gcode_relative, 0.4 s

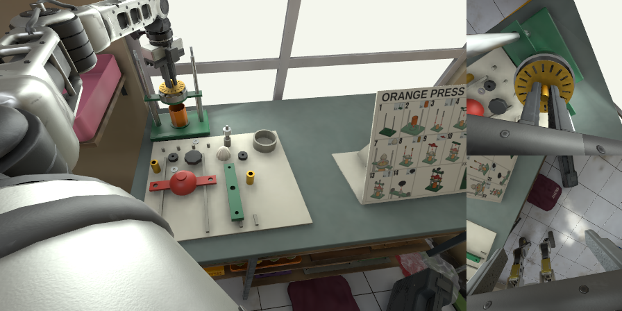R 505 -212 407, 0 0 -100, 0 -100 0, 110. L 443 617 183, 0 0 -100, 100 10 0, 12. Base. Head 41 48. Camera 99 52 539, 50 44 -74, 66 -75 0

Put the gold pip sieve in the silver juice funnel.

T2 G91 G1 X0.2 Y0.7 Z-22.8 A0.0 B0.0 C0.0 S0.3
